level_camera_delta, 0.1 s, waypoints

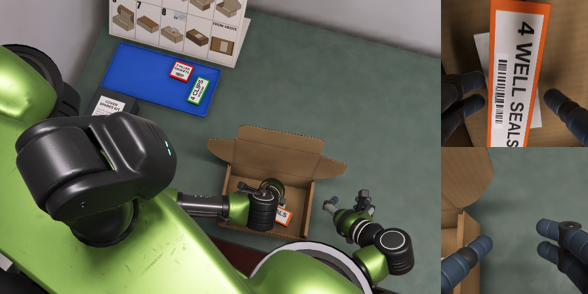R 318 1216 310, 11 79 61, 98 1 -19, 40, tips 0 -29 145, 12 28 147, -12 28 147. L 125 1333 328, 1 100 0, 44 0 90, 53, tips 0 36 146, 12 -35 146, -12 -35 146. Base. Camera 2218, 0 94 35, 100 0 0

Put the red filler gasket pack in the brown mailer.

R500500500500500500499t500500500i500500500m500500500 L500464500500500500502t500501500i500500500m500500500 B500500500
